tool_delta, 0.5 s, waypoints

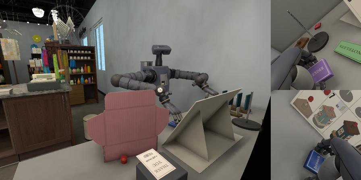R 245 385 770, 0 100 0, 71 0 -70, 77, tips 15 1 124, 21 92 125, 4 93 125, -12 93 122, -28 94 107. L 600 329 968, 10 98 -15, -51 18 84, 46, tips 16 -15 124, 21 -75 125, 4 -75 125, -13 -75 121, -28 -90 109. Base. Camera 1262, 0 21 98, 100 0 0

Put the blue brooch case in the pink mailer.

R500500500500500502499t500501500i500500500m500501500r500500500l500501500 L500498488535498493485t500488498i500507499m500504499r500502500l500500500
